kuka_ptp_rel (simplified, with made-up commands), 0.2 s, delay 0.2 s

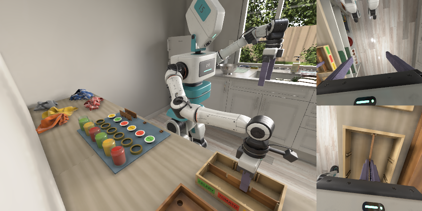R joints 65 43 -49 53 -118 96 2, 570 -450 902, 0 0 -100, 0 -100 0, 4. L joints 125 9 -104 71 -55 95 -121, 471 22 1181, 0 0 -100, 0 100 0, 128. Torso joints 403. Base. Camera 631 -908 1419, -68 61 -42, 69 72 -7

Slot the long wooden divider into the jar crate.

R: PTP_REL {A1 0.05, A2 -0.04, A3 -0.04, A4 -0.09, A5 0.01, A6 0.00, A7 -0.03}
R: GRIP(0.1)
L: PTP_REL {A1 -0.03, A2 -0.05, A3 0.00, A4 -0.10, A5 0.00, A6 0.03, A7 -0.04}
